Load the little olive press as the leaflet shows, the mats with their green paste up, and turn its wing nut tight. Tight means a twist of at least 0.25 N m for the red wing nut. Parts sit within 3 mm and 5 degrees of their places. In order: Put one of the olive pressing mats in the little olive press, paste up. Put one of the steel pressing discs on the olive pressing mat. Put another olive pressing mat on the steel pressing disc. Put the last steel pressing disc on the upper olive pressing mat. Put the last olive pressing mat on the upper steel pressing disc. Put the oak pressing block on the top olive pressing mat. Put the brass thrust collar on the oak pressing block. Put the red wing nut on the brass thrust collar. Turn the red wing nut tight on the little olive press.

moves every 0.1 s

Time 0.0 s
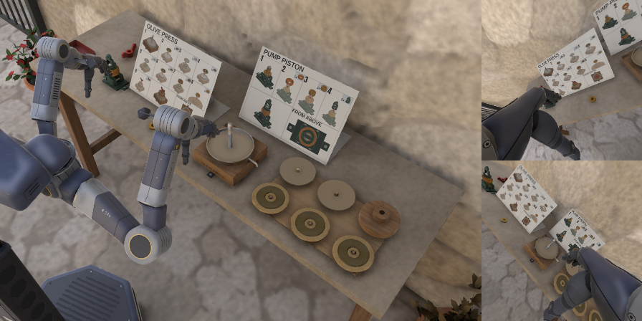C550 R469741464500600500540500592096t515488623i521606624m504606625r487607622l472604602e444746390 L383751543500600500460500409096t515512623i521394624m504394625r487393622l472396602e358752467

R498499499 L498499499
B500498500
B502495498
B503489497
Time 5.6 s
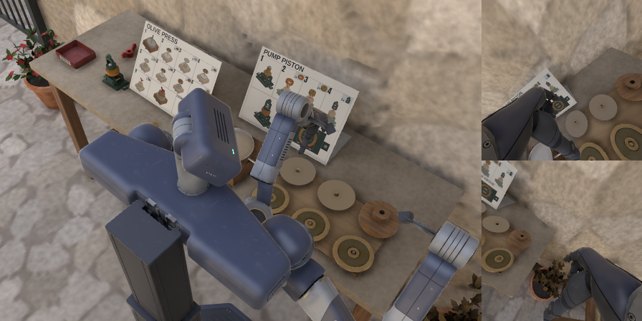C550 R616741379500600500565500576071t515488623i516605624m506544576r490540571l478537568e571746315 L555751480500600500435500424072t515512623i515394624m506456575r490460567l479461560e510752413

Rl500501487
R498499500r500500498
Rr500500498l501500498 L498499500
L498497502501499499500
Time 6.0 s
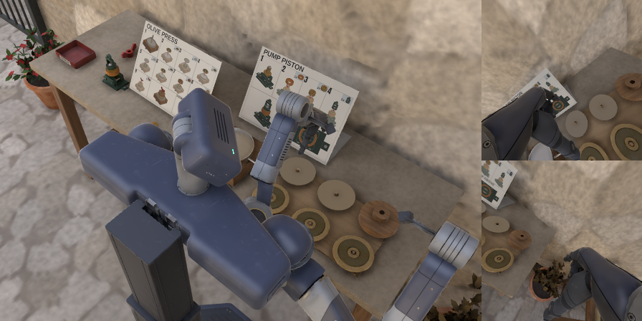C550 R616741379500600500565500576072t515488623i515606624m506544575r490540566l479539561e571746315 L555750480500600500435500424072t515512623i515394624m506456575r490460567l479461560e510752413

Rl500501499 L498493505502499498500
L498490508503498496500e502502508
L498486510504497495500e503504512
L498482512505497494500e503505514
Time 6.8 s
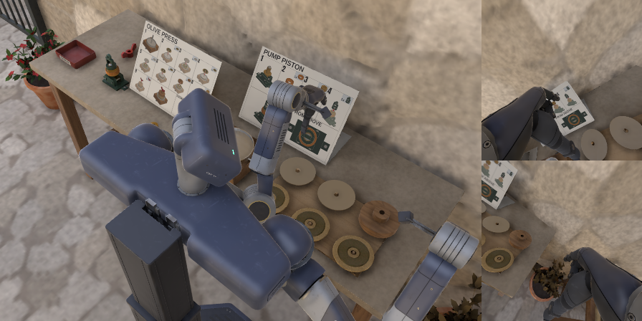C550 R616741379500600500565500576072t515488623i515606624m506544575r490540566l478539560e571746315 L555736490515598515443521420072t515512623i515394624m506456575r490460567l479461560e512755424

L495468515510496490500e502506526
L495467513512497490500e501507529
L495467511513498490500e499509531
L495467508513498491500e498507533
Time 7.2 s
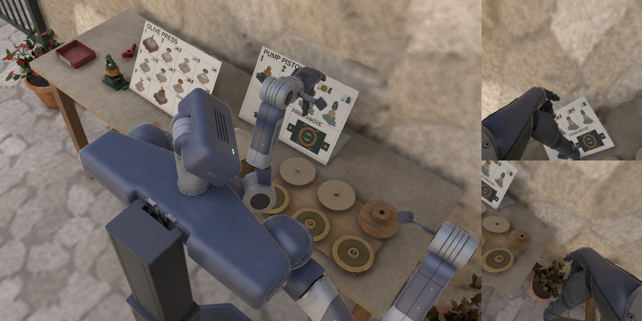C550 R616741379500600500565500576072t515488623i515606624m506544575r490540566l478539560e571746315 L554720497529589535453545424072t515512623i515394624m506456575r490460567l479461560e513758436

L495468505513499491500e496507535
L496471502514500492500e494508536
L498475498515501493500e491508537
L499480496515502494500e488509539
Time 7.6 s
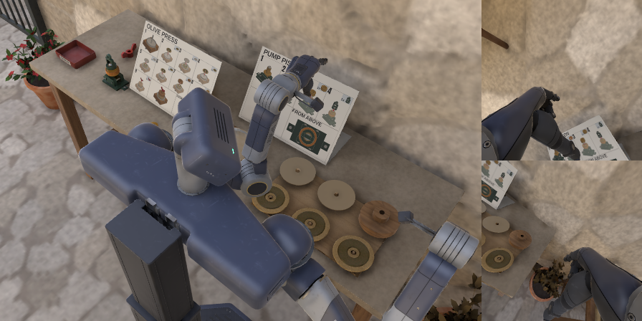C550 R616741379500600500565500576072t515488623i515606624m506544575r490540566l478539560e571746315 L554707498538576553459565437072t515512623i515394624m506456575r490460567l479461560e510761452

L499485494514503495500e485507542
L499491494512504496500e482506542
L498497496510504495500e477505544
L496503499507504495500e473504545
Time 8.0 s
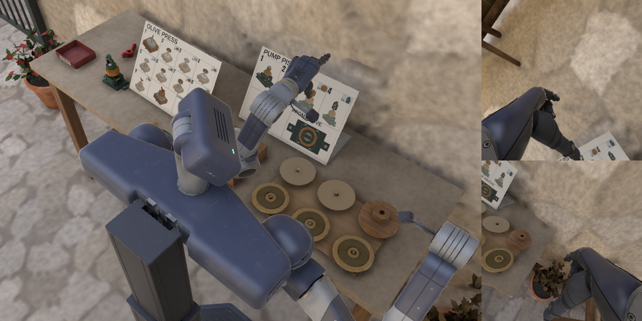C550 R616741379500600500565500576072t515488623i515606624m506544575r490540566l478539560e571746315 L555704496546562563461578451072t515512623i515394624m506456575r490460567l479461560e502764471

L493508503504504495500e469503544
L490513505501504494500e464503542
L488518507498504495500e461501539
L487523508496503496500e459500535
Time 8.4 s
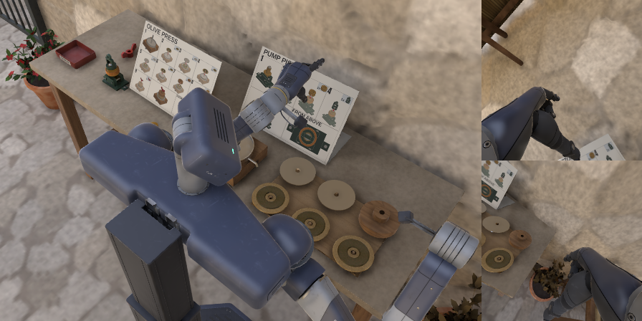C550 R616741379500600500565500576072t515488623i515606624m506544575r490540566l478539560e571746315 L552709498553558562464581454072t515512623i515394624m506456575r490460567l479461560e487765489

L485528507494503497500e456500531
L483533507492503499500e454499527
L481537507490502501500e454499522
L480541507488501502500e454499518
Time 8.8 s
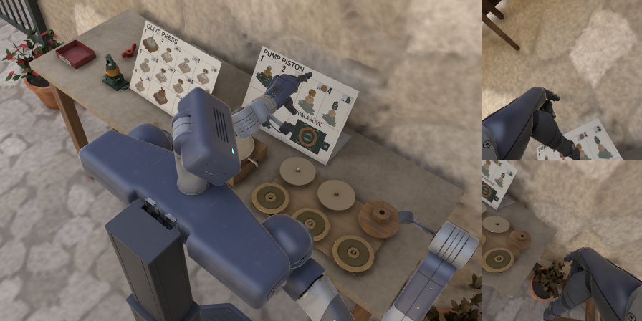C550 R616741379500600500565500576072t515488623i515606624m506544575r490540566l478539560e571746315 L545726501556565552464575445072t515512623i515394624m506456575r490460567l479461560e467765501

L477543506486500502500e453499514
L475545504485499503500e453499510
L473545502484498504500e455499507
L471545500483497504500e457499503
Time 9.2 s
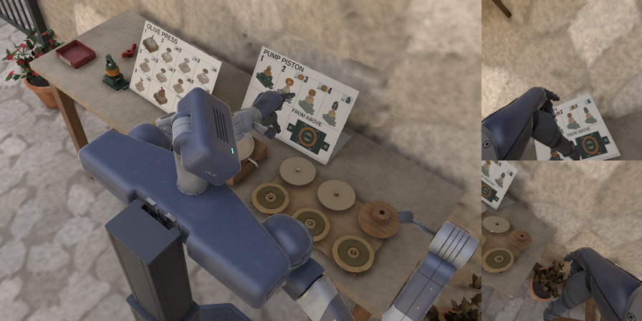C550 R616741379500600500565500576072t515488623i515606624m506544575r490540566l478539560e571746315 L535744502553575539462562431072t515512623i515394624m506456575r490460567l479461560e446765505

L469543498483496504500e458500500
L469541496483496503500e460499496
L469538494483495503500e463499495
L470535492483494503500e467498493
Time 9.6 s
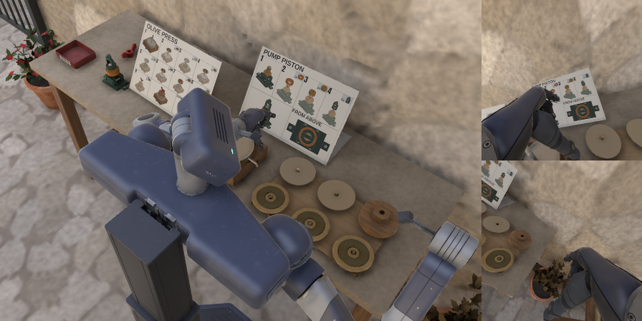C550 R616741379500600500565500576072t515488623i515606624m506544575r490540566l478539560e571746315 L522763500548585521465541416072t515512623i515394624m506456575r490460567l479461560e428765504

L471532490484494503500e470498492
L473528489485494503500e473499491
L475525489486494503500e477499491
L478521489487494502500e480499492
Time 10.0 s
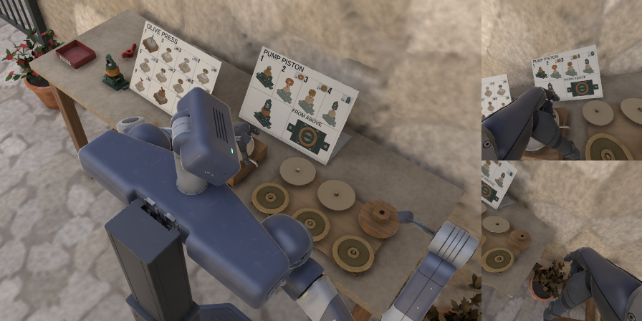C550 R616741379500600500565500576072t515488623i515606624m506544575r490540566l478539560e571746315 L510777494543590504474517405072t515512623i515394624m506456575r490460567l479461560e416765499

L481518489489495502500e483500493
L483514490490496502500e486499493
L486511492492496501500e488499494
L489508493494497501500e491499495
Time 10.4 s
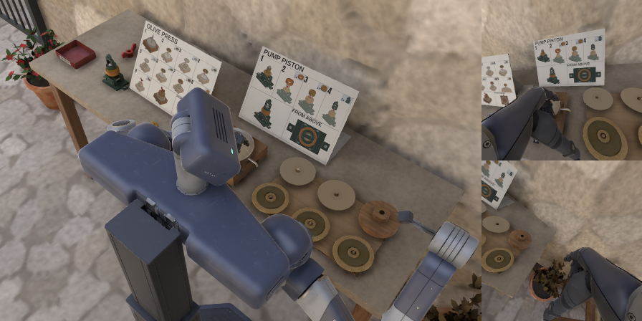C550 R616741379500600500565500576072t515488623i515606624m506544575r490540566l478539560e571746315 L503783490542591494480503402072t515512623i515394624m506456575r490460567l479461560e409765496

L492505495496498501500e495499497
L495503497e497500499
L498501499499499500500e499500501
L499500500
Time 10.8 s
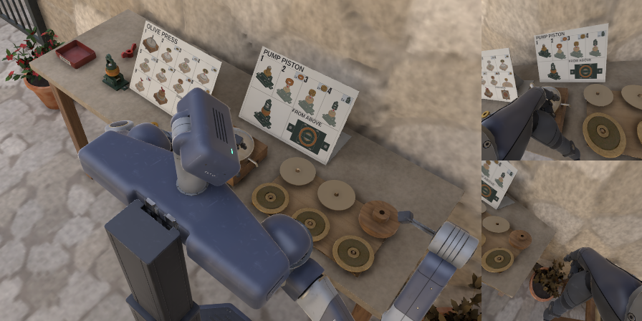C550 R616741379500600500565500576072t515488623i515606624m506544575r490540566l478539560e571746315 L502784489542591492482500402072t515512623i515394624m506456575r490460567l479461560e407765495

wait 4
L498499499
hold
hold
hold
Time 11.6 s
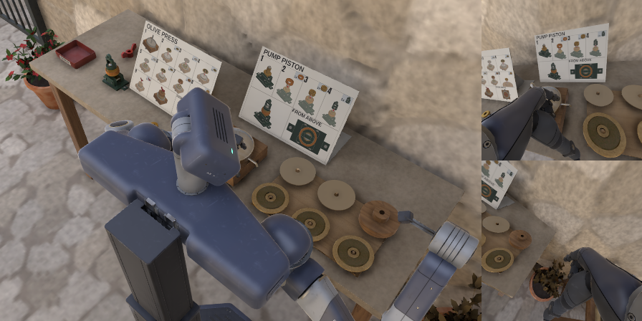C550 R616741379500600500565500576072t515488623i515606624m506544575r490540566l478539560e571746315 L501784488541591492482500402072t515512623i515394624m506456575r490460567l479461560e407765495

R493505507500499501500t500508502i500492502 L500505499t500492502i500508502
R487511516501497502500t500512502i500489502 L501510498t500488502i500511502
R480518526502496503500t500511501i500488501 L501512497t500489501i500512501
R474524533502495503500t500510500i500489500 L501512497t500490500i500511500
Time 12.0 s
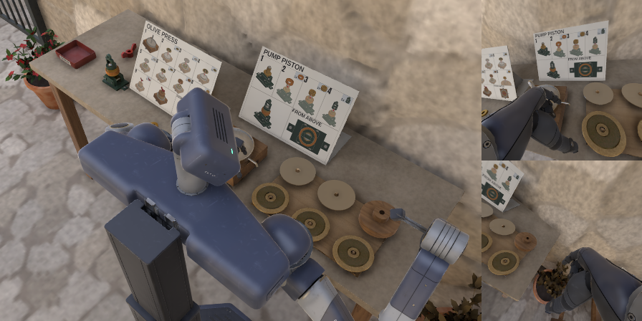C550 R611746386497600501562501579055t515499625i515594626m506544575r490540566l478539560e572750317 L502788488541591492482500402055t515501625i515406626m506456575r490460567l479461560e407766494

R472526536502495504500t500509499i500490499e503518510 L501513498t500491499i500510499
R472526537502495504500t500510500i500490500e504516511 L501513498t500490500i500510500
R471526537502494505500t500504500i500495500e505519514 L501512497t500496500i500505500
R471527537503494505500t500504500i500496500e504520516 L501512497t500496500i500504500
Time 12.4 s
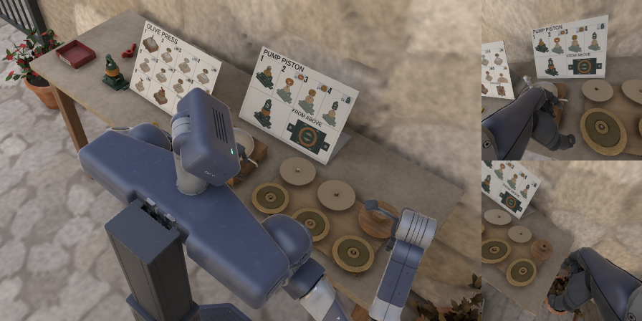C550 R600756400492600503556502583039t515509625i515582625m506544575r490540566l478539560e573758323 L503793487541591492482500402039t515491625i515417625m506456575r490460567l479461560e406768492

R472527537503494504500t500503500e504519517 L502512497
R472526537503494504500e504518518 L502512497t500497500
R472526537502495504500t500501500i500497500 L501513497t500499500i500503500r500500499
R472527536502495504500t500505500i500493500m500500498r500501499l501500498 L501513497t500494500i500507500m500500498r500499498l500500498
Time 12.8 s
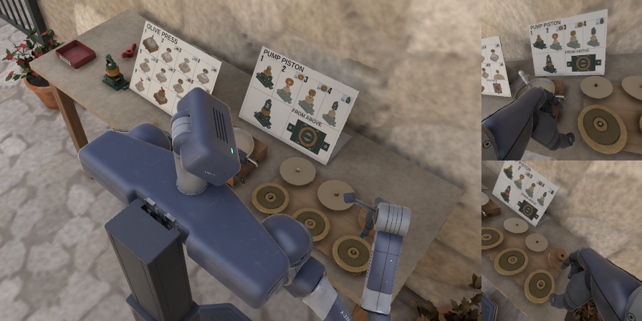C550 R586770419483598505548503588035t515512625i515579625m506544575r490540566l478539560e575765331 L504799486541591492482500402035t515488625i515421625m506456575r490460566l479461560e406769491

R472527536503494504500t500501500i500499500m500500499r500501500l501500500 L501512497500501500500t500499500i500501500m500500499r500500499l501500500
R472526537503494504500i500503500e502517522 L502512497i500497500r500500501
R472526537503495504500m500500501r500500501l500500501e502515523 L502512497m500500501r500500501l500500501
R472527536502495504500e501516524 L502512497
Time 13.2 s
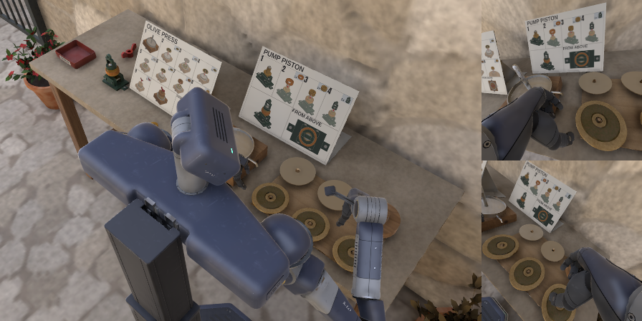C550 R574781435476597507539503592033t515513625i515579625m506544574r490541566l479539560e576773341 L505805485541591492481500402033t515487625i515421625m506456574r490460566l479461560e407771490

R472527536502495504500e499516526 L501512497
R472527537503494504500e498516526 L501512497
R472526537503494504500e497515526 L502512497
R473526537503495504500e496514527 L502511497
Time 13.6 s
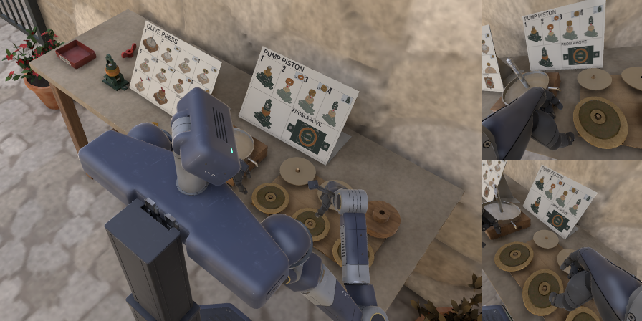C550 R562793452469595507531503595034t515513625i515580625m506544574r490540566l479539560e576779353 L506810484541591492481500402034t515487625i515420625m506456574r490460566l479461560e407772489

R473527537503495504500e495512527 L501506498
R473527536503495504500e495511527
R473526536503495504500e495510528
R474525534503495504500e495508527
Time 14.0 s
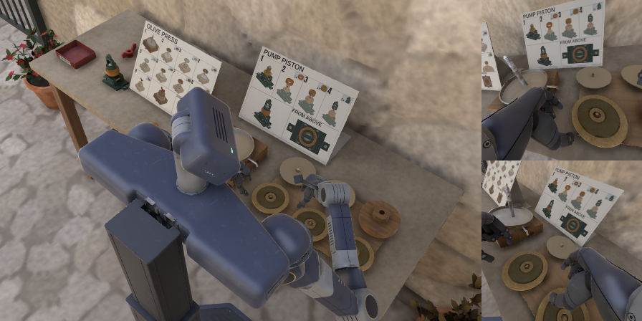C550 R549805468462592508523501597034t515513625i515580625m506544574r490540566l479539560e574784365 L507812484541591492481500402034t515487625i515420625m506456574r490460566l479461560e407773489

R480520527502496503500
R487514519502498502500
R494506509
R499501502501500501500
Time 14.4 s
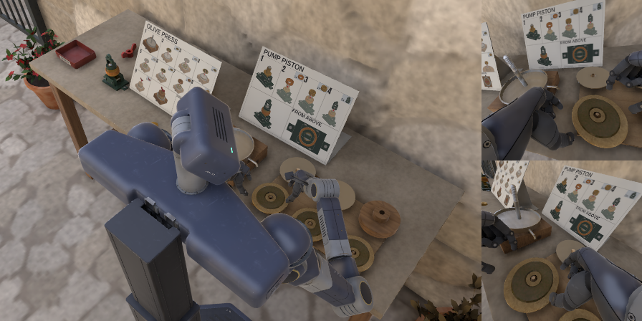C550 R542812477459591508519500598034t515513625i515580625m506544574r490540566l479539560e573786372 L507812484541591492481500402034t515487625i515420625m506456574r490460566l479461560e407773489

hold
R501499499500500500500
hold
hold
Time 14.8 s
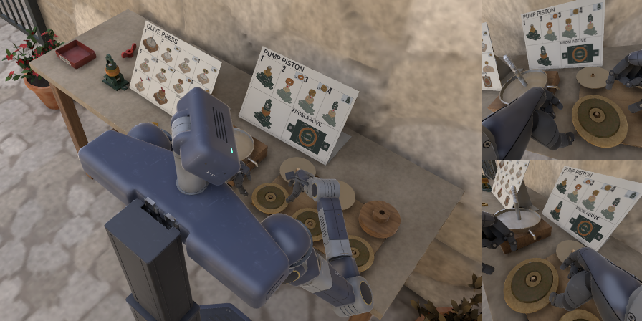C550 R543812477459591508518500598034t515513625i515580625m506544574r490540566l479539560e573786372 L507812483541591492481500402034t515487625i515420625m506456574r490460566l479461560e407773489

hold
hold
R499499498
hold
L500500499
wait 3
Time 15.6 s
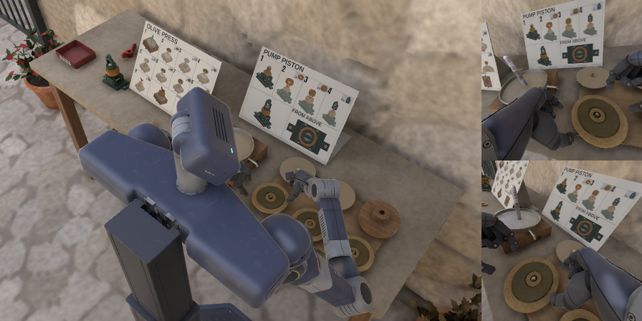C550 R543812477459591508519500598034t515513625i515580625m506544574r490540566l479539560e573786372 L507812484541591492481500402034t515487625i515420625m506456574r490460566l479461560e408773489

R503508497t500503500i500498500 L502507497t500497500i500502500
R505517495t500512499i500490499m500500498r500500498l500500498 L505516495t500488499i500510499m500500498r500500498l500500498
R504522495t500504500i500497500m501500500r500500499l500499500 L505522495t500496500i500503500m500501500r499500500l501500500
R503524496t501512498i501489498m500500498r500500498l500500499 L503524496t501488498i501511498m500500498r500500499l500500499
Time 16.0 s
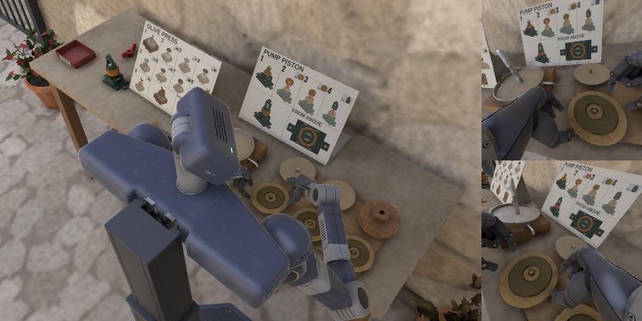C550 R544818476459591508518500598023t515521624i515574625m506544573r490540565l479539559e570788369 L509818482541591492481500402023t515480624i515426625m506456573r490460565l479461559e409775488

R501523498t500497500i500502500m500500501r500500501l500500501 L500522498t500503500i500497500m500500501r500500501l500500501
R500518499e496503497 L500518499
R496510500i499506501 L503510499i499494501
R493503500 L506503498
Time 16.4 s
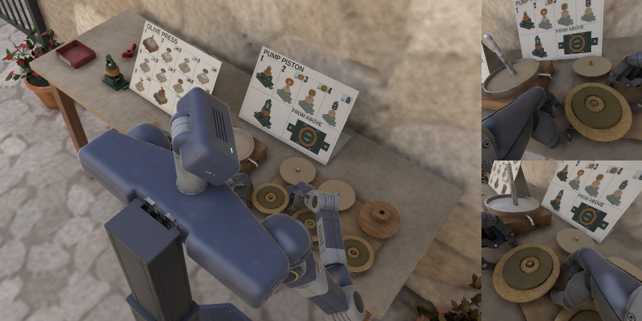C550 R544826475458591508518500598026t515518624i515575625m506544574r490540566l478539560e568790368 L510826482541591492481500402027t515482624i515424625m506456574r490460566l478461560e410777487

R491500500 L507500497
R492498500t500499500 L507499497
R494492501 L504493499e506502502
R497486501 L500485501e502497504
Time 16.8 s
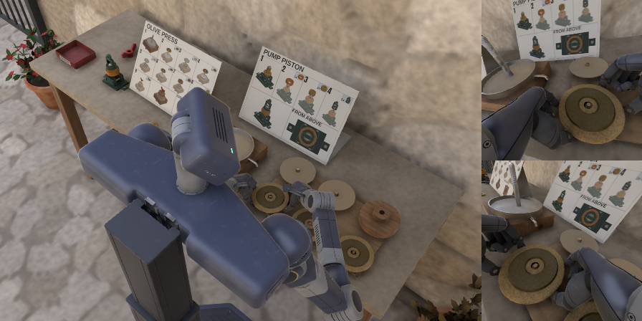C550 R541825476459591508519500598028t515517624i515576625m506544574r490540566l478539560e567790369 L512825481541591492481500402028t515483624i515423625m506456574r490460566l478461560e413779487

R496479504 L498479505e498493505
R494474508500501500500 L495474509500501499500e494488507
R491467514500502500500 L492467515500502499500
R489460519500503500500 L490460521500503500500
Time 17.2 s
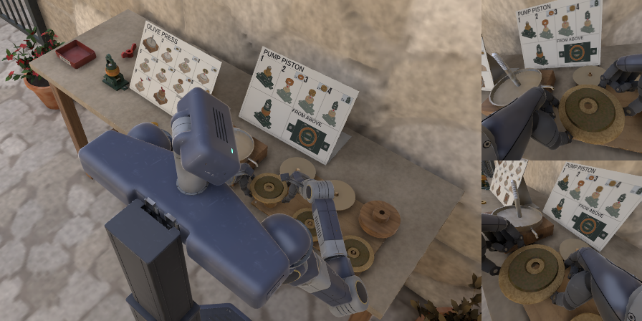C550 R539814480459591508520500598028t514517624i515577625m506544574r490540566l478539560e571787375 L510814486542590491480500402028t515483624i515423625m506456574r490460566l478461560e409774490

R488456521501503500500e516480534 L489457524500503500500
R488456520501503500500 L489456524500503500500i501501500
R487456520500503500500 L489456523501503500500
R486457521500503500500 L488457524501503500500e483467506
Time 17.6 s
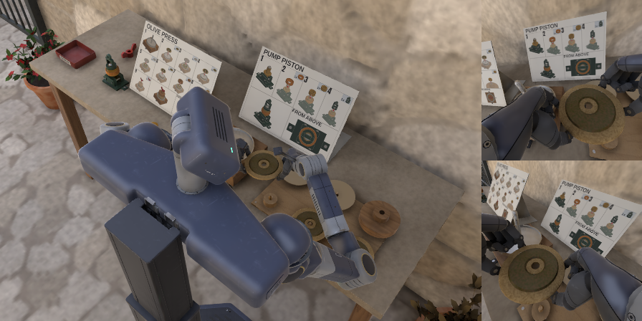C550 R534795489459591510524500597028t514517624i515577625m506544574r490540566l478539560e577778390 L506795497541591490475500403028t515483624i515424625m506456574r490460566l478461560e402762493

R483461525500503500500t501501501 L484462527500503500500e477466499
R480467529500503500500 L481467531500503500500i500501501e473467492
R475476532501503500500t502501500i500499500 L477476536500503500500t501500501
R471485535501504500500t502502500e485480540 L473485538499503500500
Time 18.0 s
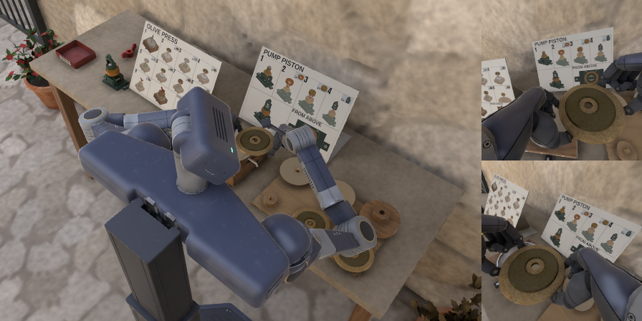C550 R527782500460591511528500596028t514517625i515577625m506544574r490540566l478539560e576767409 L499782508540591489471501404028t515483624i515423626m506456574r490460566l478461560e391748490

R469494536e480482539 L470494539499503499500
R468500536501503500500i500499501e476487535 L469501539500503499500t501499500
R469504534501503500500e474489532 L471504537501503500500i500502499
R472504532501503500500e473489528 L473504533501503500500
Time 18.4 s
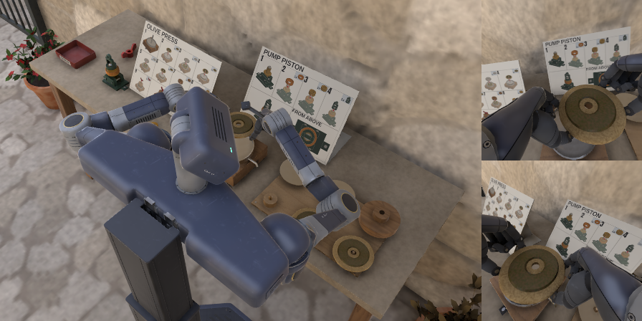C550 R512780518460591514533500594028t515518625i515577626m506544574r490540566l478539560e566760424 L484780528540590486467500406028t515483625i515424626m506456574r490460566l478461560e382745480

R479503524e478491521 L480503525i500501499
R486502515501502500500t502501499i501499499 L487502516500501500500t500500499
R494501506 L494500506
Rt501500499
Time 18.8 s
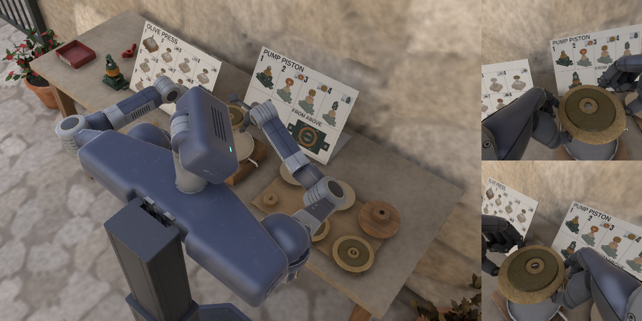C550 R505781526460591515535500594026t516518624i515575625m506544574r490540566l478539560e559758431 L478781537540590485465500406027t515483624i515424625m506456574r490460566l478461560e381745478

hold
Li501500500
L500500499
Ri499501500
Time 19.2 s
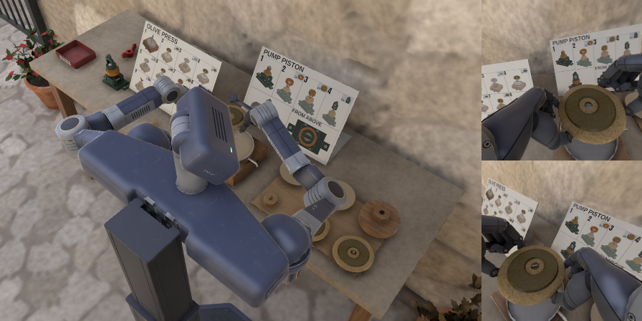C550 R505781526460591515535500594027t516517624i516575625m506544574r490540566l478539560e559758431 L478781537540590485465500406028t515483624i515424625m506456574r490460566l478461560e381745478

Rt500500501
Li500500501
R501500498 L501500498
R502506498 L502506497
R503513497t499501500 L504513497
